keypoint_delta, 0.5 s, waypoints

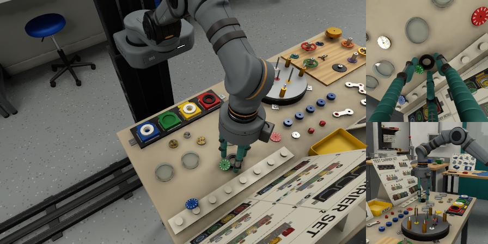R 99 594 348, 0 100 1, 87 -1 49, 50. Base. Camera 616, -6 77 64, 100 8 0

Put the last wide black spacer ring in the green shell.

R500500500510500504489500497 B500500500
